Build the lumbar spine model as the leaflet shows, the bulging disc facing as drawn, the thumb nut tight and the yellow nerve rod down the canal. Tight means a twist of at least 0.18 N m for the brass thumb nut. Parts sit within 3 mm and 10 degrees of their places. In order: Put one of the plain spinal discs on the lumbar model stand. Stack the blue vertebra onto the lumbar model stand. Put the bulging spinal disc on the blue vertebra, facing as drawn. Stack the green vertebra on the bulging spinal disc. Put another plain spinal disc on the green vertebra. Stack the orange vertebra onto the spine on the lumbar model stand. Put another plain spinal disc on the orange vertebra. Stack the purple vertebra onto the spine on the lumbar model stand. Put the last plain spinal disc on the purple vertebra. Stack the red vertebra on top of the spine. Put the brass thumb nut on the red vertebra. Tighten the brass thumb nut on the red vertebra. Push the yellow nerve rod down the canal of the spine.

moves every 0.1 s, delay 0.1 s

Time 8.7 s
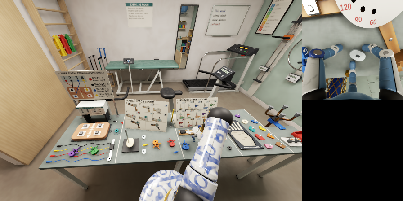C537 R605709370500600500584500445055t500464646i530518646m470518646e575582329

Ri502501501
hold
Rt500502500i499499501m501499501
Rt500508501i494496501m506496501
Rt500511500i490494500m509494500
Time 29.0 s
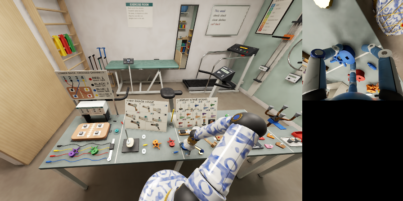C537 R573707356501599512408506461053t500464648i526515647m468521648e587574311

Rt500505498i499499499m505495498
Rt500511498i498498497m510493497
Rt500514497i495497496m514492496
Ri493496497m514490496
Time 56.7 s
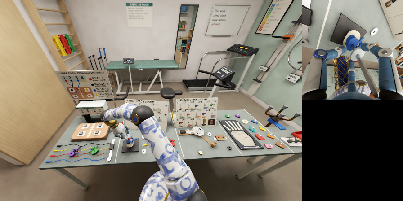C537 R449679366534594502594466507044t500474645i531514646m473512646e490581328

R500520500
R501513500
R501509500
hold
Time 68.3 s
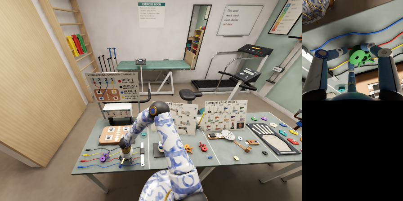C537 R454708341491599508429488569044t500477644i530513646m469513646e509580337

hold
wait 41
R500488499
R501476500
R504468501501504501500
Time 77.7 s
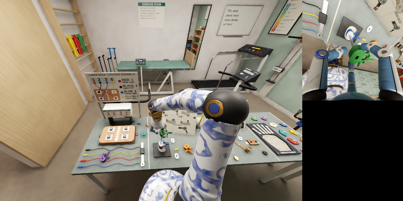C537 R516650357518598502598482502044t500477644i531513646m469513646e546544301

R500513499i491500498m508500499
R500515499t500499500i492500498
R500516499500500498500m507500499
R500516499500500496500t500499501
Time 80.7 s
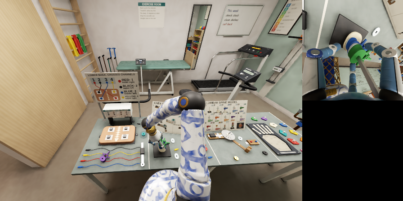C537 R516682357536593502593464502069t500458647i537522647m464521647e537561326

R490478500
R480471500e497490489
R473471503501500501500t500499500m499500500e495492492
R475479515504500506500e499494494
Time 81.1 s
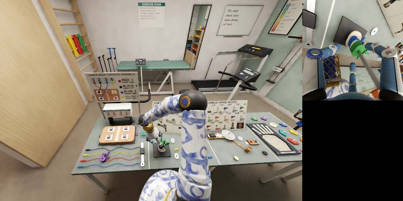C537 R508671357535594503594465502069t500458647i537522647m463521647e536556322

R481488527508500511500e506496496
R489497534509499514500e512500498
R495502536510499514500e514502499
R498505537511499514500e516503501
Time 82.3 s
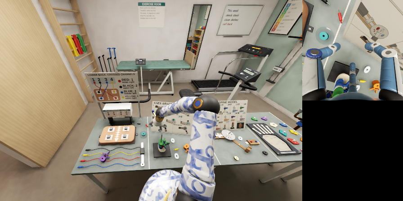C537 R519683395496595530600505497070t500457647i537522647m463521647e556567328

R547522476486502498500
R544520471485502498500e534516496
R541519470485502498500
R533515475487501499500
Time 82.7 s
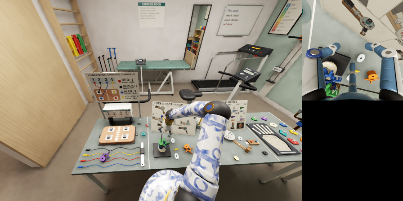C537 R538692384499600510600502493070t500457647i537522647m463521647e569574326

R524510482490501499500
R513505491494501499500
hold
hold
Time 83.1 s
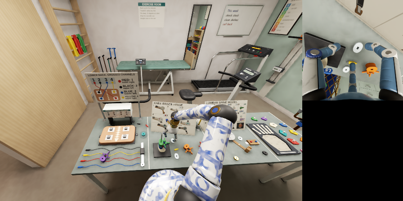C537 R544695378500600500600500492070t500457647i537522647m463521647e573577326

hold
R501510499500498500500
R502519498500497500500
R502523498500497500500
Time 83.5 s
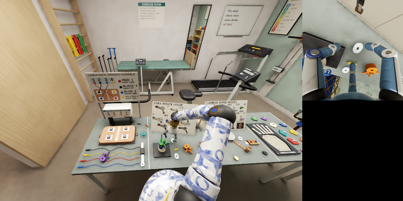C537 R545699378500600500600500494070t500457647i537522647m463521647e573579327

R502521497500498500500
R501516499e502511505
R501513499e502510504
R500511500e500508504
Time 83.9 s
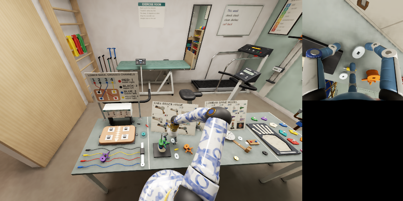C537 R545706377500600500600500496070t500457647i537522647m463521647e574583330

R500511500e499507504
R500507500
hold
hold
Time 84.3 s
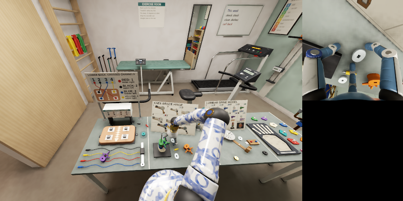C537 R545709377500600500600500496070t500457647i537522647m463521646e574585331

Rt500505500i495497500m505497500
Rt500511500i490494500m509495500
Rt500512500i489494500m510494500
Rt500512500i489494500m510494500
Rt500512500i495497500m504498500
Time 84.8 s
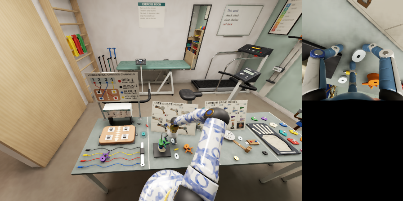C537 R545709377500600500600500496051t500469647i529517647m470517647e573585331

Rt500500499i497498498m503499499
R499501500500499500500t500500499i492496497m507497498
Rt500502497i488494495m511494496
Rt500505498i488495496m512494496
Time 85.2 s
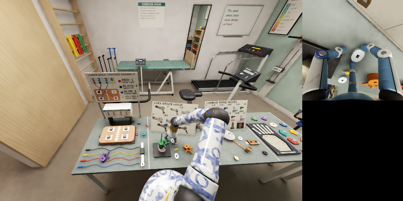C537 R545709377500600500600500497045t500473646i528514646m470516647e573585331

hold
hold
hold
hold
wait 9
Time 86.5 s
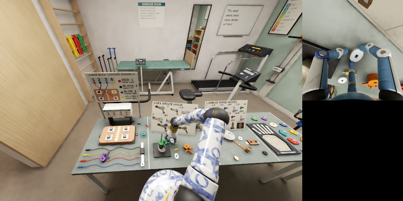C537 R545709377500600500600500497040t500478644i528511646m471513646e573585331

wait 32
R501488500
R501475500
R500466499502500500500
R498462498504500500500e500471481
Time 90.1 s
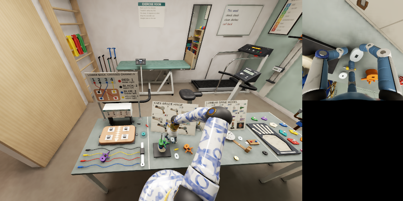C537 R545701377500600501600500497040t500478644i528511646m471513646e573579327

R497454496508500499500e497461473
R496447494512501499500e490452464
R494442492514500499500e484448457
R493440490514500499500e480451452
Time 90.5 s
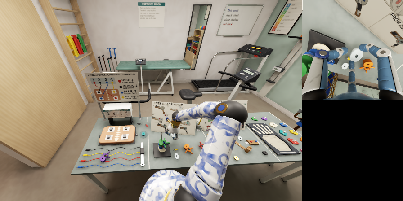C537 R544679376502598518600499496040t500478644i528511646m471513646e569560313

R490441489511500499500e480457451
R487442487506500500500
R484444485501500500500
R481446482497500500500e484480461
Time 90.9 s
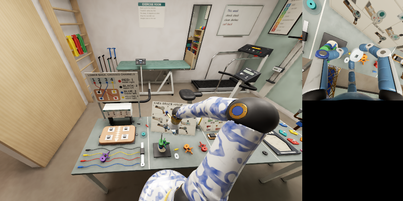C537 R538654371503596529600498496040t500478644i528511646m471513646e560544293

R475450478492500501500
R471457474488500501500
R468475472484500501500
R468493472483501500500e497502513
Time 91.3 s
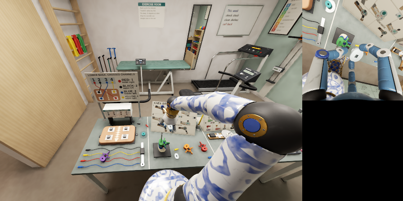C537 R528637361502598518600498496040t500478644i528511646m471513646e554539283

R473504478485501499500e501505520
R480507484489500499500e502506519
R489504491
R497501497497500501500
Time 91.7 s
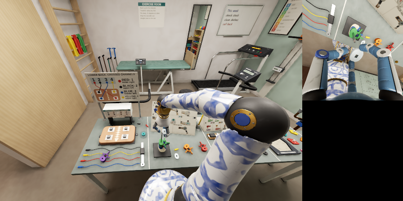C537 R518639352504600500600496496040t500478644i528511646m471513646e553540288

R500500499
hold
hold
hold
hold
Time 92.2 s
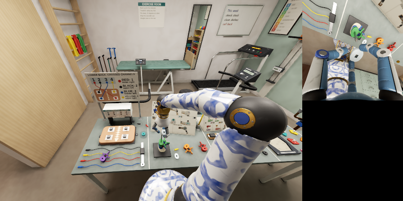C537 R518639352503600498600497496040t500478644i528511646m471513646e554541290

hold
hold
R497506508500500499500
R494512515
R494513516
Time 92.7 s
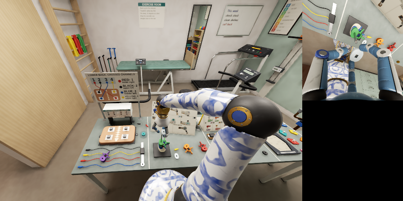C537 R517642355504600498600496496040t500478644i528511646m471513646e554543295

R496511509500500499500
R498508504
R499507501
R500506500
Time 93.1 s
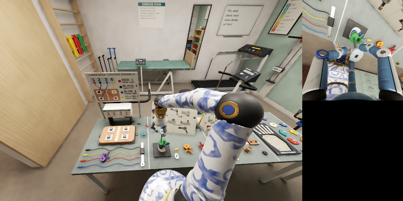C537 R516646357505600498600495496040t500478644i528511646m471513646e554545300

R500505500
R500505500
R500505500
hold
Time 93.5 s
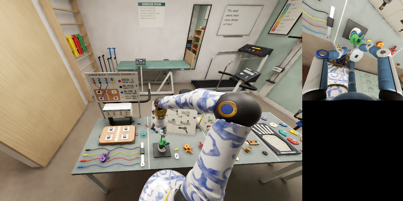C537 R516648357505600498600495496040t500478644i528511646m471513646e554545301

R500501500
hold
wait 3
R500504500t500499500i490499497m511498497
R500508500t500498501i491500498m509499498e504504505
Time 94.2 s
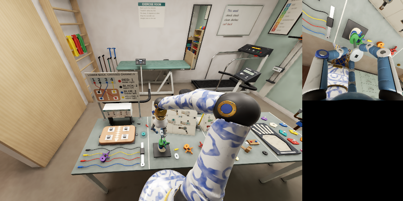C537 R516649357505600498600495496040t500478644i528511646m471513646e554546301

R500510500t500497501i492500498m508499498e504505507
R500511499
R500511499500500498500i493501499m507500499
R499512500500500495500t500499500i493501499
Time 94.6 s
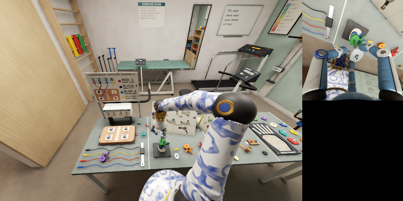C537 R516654357506600498600494496042t500475645i528511646m471513646e555548304

R499514500500500492500t500499500i493501499m506500499
R498516500500500489500
R498516500500500488500
R498516500500500488500t500499501
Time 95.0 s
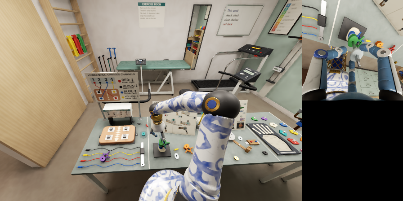C537 R516660357520598497598480496043t500474645i528512646m471514646e549550312

R499517499500500488500i494501499
R499518500500499489500t500499500e485514522
R499523500e491516521
R500526500500500498500e495515518
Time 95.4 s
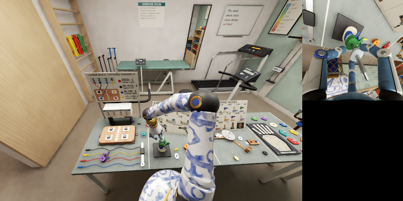C537 R516667357533594497594467497044t500473645i528512646m471514646e543554318

R500522499e497512513
R500515499
R500510499
R500507500
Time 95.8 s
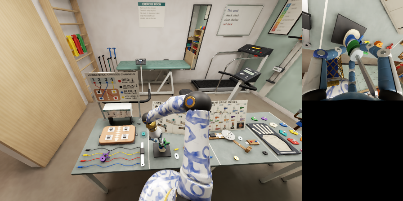C537 R515676357534594497594466497044t500473645i529512646m471514646e542560325

R500504500
hold
hold
hold
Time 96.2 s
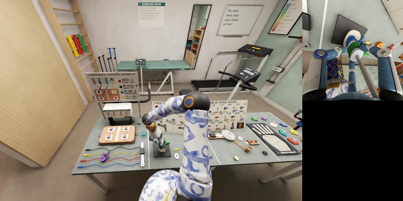C537 R515677357534594497594466496045t500473645i529513646m471514646e541560326

Rt500497500i496501499m503501499
Rt500492501i501505500m499504500
Rt500488501i505507500m495505500
Rt500490501i506506500m495505500
Ri505504500
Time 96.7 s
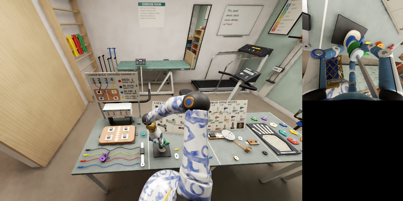C537 R515677357534594497594466496057t500463646i531518646m468518646e541560326

hold
Ri501500500
hold
hold
R496490500
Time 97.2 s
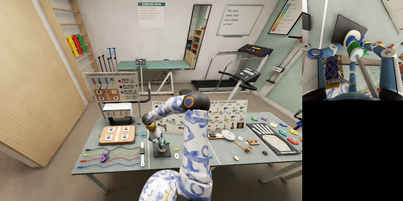C537 R515677357534594497594466496064t500460646i535520646m465520646e541560326

R491479500
R482471501
R474471503501499501500t500497500i502502500m497502500e493492493
R474474513503496504500t500496500i503502500
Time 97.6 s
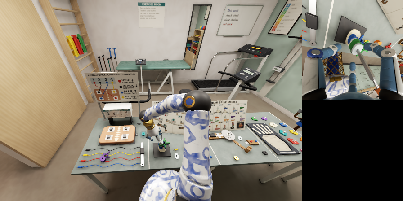C537 R508667358533594498594467497065t500459646i535520646m465520646e539556322

R480478523506493509500
R488484529508492511500
R494489530509491512500
R497492531509490512500e519498494
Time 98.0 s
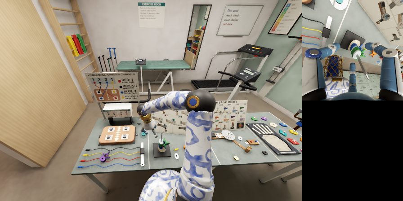C537 R502660369519598511598480505071t500456646i538522646m462522646e542554318

R499493532510489512500e521500495
R503495532511488511500e521501495
R509497533511487509500e522502495
R523504532511485506500e527506497
